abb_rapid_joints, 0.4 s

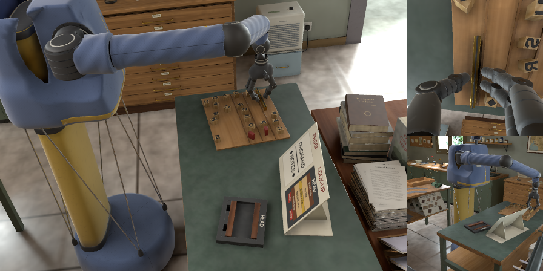R joints 94 2 -112 81 -69 6 -20, 773 157 39, 0 0 -100, -98 -17 0, 21, tips 0 -22 176, 15 21 177, -15 21 178. Torso joints 781. Camera 592 -1601 1289, -5 77 -64, 100 0 -7
MoveAbsJ [93.6,2.0,-111.9,81.4,-69.2,6.3,-20.0], vmax, fine, tool0;
g_MoveTo 21.2;
Set_thumb [0.0,-22.4,175.9];
Set_index [15.2,21.1,177.4];
Set_middle [-15.2,21.5,177.5];
Set_torso [781.4];

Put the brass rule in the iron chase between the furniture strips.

MoveAbsJ [93.2,1.9,-112.1,81.2,-68.9,6.0,-20.2], vmax, fine, tool0;
Set_thumb [0.0,-23.1,176.6];
Set_index [15.2,21.1,177.8];
Set_middle [-15.2,21.6,177.9];
